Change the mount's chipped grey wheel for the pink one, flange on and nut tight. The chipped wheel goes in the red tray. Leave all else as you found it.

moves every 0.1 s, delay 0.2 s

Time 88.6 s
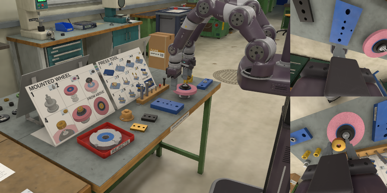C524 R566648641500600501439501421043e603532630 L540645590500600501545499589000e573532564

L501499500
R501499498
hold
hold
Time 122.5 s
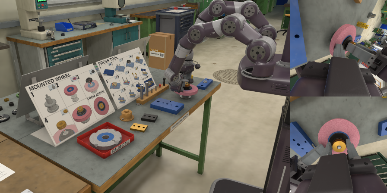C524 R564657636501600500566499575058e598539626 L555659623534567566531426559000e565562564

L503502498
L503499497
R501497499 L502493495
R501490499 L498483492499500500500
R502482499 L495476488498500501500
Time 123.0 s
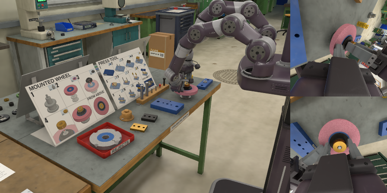C524 R564657636500600500566500575058e599539626 L555659622534567566531426560000e565560563

R503472500 L493476484493500504500
R506465502 L491479480488500506540
R516464509 L488483476484500508540
R526468515500500499536 L487487473481501510540
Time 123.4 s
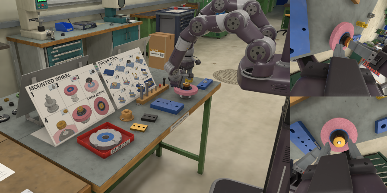C524 R565646637500600500566500575058e603531625 L552649616530574560534433566003e567548561

R535473520 L486488471479501511540
R538477521 L485487471478500512540
R531484517 L485487472478500512522
R521489511 L485486472479501511500
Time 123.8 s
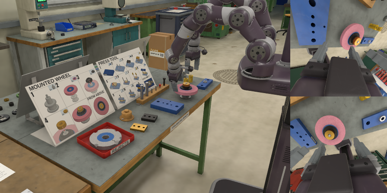C524 R575636643500600500566500575094e611522628 L547645606520589540541455580082e569539560

R511495505 L485487473480500511500
L486488474481500510500
L489490480485500508500
R501499500500500500500 L493493487490500505500
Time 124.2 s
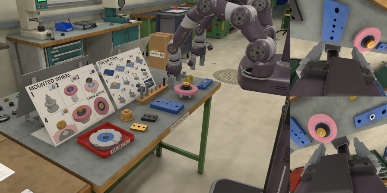C524 R583632647500600500566500575094e618517630 L540639593505599510545489588094e574529561

R501499500 L498496493494500503500
hold
hold
hold
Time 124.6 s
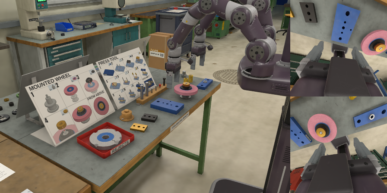C524 R583632647500600500566500575094e618517630 L539638590500600500546500589094e575528562

hold
hold
hold
hold
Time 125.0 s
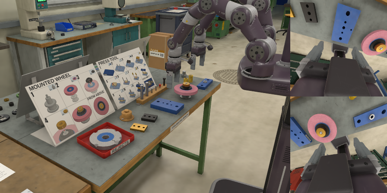C524 R583632647500600500566500575094e618517630 L539638590500600500546500589094e575528562

hold
hold
hold
hold
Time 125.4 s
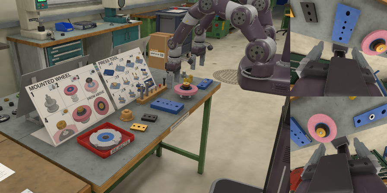C524 R583632647500600500566500575094e618517630 L539638590500600500546500589094e575528562

done
